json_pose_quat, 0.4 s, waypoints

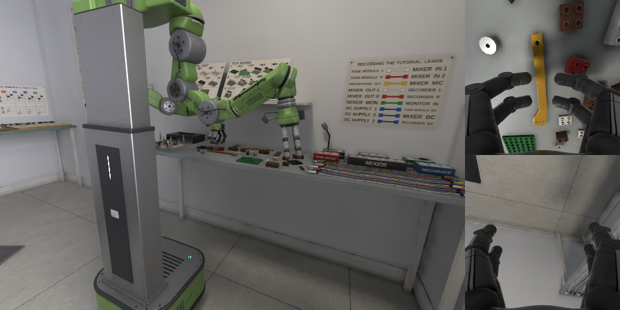R 64 -649 942, -1 -20 -98, 98 21 -5, 126, tips 18 -74 147, 18 74 147, -18 74 147, -18 -74 147. L 502 -100 834, 0 0 -100, 99 -11 0, 28, tips 19 22 130, 18 -22 131, -18 -22 130, -18 22 131. Base. Camera -691 -776 1107, 88 42 -24, 43 -90 2
{"right": {"position": [0.064, -0.649, 0.942], "rotation": [0.062, 0.623, 0.775, -0.082], "gripper": 0.126, "thumb": [0.018, -0.074, 0.147], "index": [0.018, 0.074, 0.147], "middle": [-0.018, 0.074, 0.147], "ring": [-0.018, -0.074, 0.147]}, "left": {"position": [0.502, -0.100, 0.834], "rotation": [0.002, -0.744, -0.668, -0.001], "gripper": 0.028, "thumb": [0.019, 0.022, 0.130], "index": [0.018, -0.022, 0.131], "middle": [-0.018, -0.022, 0.130], "ring": [-0.018, 0.022, 0.131]}, "base": [0.000, 0.000, 0.000]}

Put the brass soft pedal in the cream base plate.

{"left": {"position": [0.500, -0.119, 0.815], "rotation": [-0.002, -0.713, -0.701, 0.001]}}
